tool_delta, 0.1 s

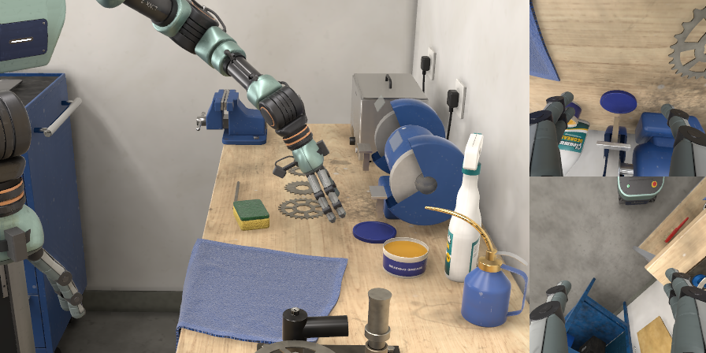R -285 467 717, 0 100 0, 72 0 69, 126, tips 0 -75 146, 12 74 147, -12 74 147. L 148 636 1453, 49 86 -9, 7 7 100, 122, tips 0 70 146, 12 -69 147, -12 -69 147. Camera 710, 0 37 93, 100 0 0

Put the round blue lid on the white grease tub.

R500500500 L476501533500500500493t500496500i500505500m500505500
